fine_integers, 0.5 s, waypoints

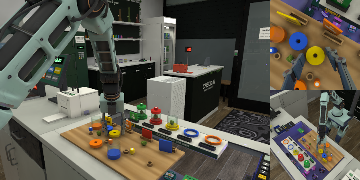R 549 227 38, 20 20 -96, 71 -70 0, 61. Base. Camera 53 -353 420, 72 65 -25, 67 -74 -1
54932,22672,3804,-27715,-11638,-4094,6132,0,0,0

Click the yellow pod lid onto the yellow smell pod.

54921,22666,3774,-27807,-11431,-4120,4102,59,-46,5
